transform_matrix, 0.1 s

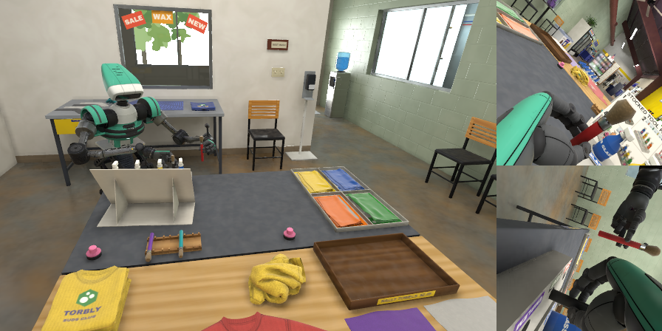R 672 -93 92, 91 -17 -38, 18 98 -2, 11, tips 16 36 124, 24 61 125, 6 61 125, -10 43 56, -22 42 51. L 707 111 158, 10 -99 -8, -99 -10 -1, 11, tips 15 -35 124, 23 -61 125, 6 -62 126, -10 -43 56, -22 -42 51. Base. Camera 1903 -1057 806, -53 74 -41, 80 60 4
right matrix: -0.375 0.177 0.910 0.672 0.048 0.984 -0.171 -0.093 -0.926 -0.020 -0.378 0.092; gripper: 0.011; thumb: 0.016 0.036 0.124; index: 0.024 0.061 0.125; middle: 0.006 0.061 0.125; ring: -0.010 0.043 0.056; little: -0.022 0.042 0.051
left matrix: -0.001 -0.995 0.101 0.707 -0.081 -0.101 -0.992 0.111 0.997 -0.009 -0.081 0.158; gripper: 0.011; thumb: 0.015 -0.035 0.124; index: 0.023 -0.061 0.125; middle: 0.006 -0.062 0.126; ring: -0.010 -0.043 0.056; little: -0.022 -0.042 0.051
base: 0.000 0.000 0.000

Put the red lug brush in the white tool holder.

right matrix: -0.374 0.177 0.910 0.672 0.048 0.984 -0.171 -0.093 -0.926 -0.020 -0.377 0.088; gripper: 0.000; thumb: 0.016 0.046 0.120; index: 0.023 0.057 0.124; middle: 0.006 0.055 0.123; ring: -0.011 0.042 0.056; little: -0.021 0.041 0.052
left gripper: 0.000; thumb: 0.016 -0.046 0.120; index: 0.022 -0.054 0.123; middle: 0.006 -0.057 0.124; ring: -0.010 -0.043 0.055
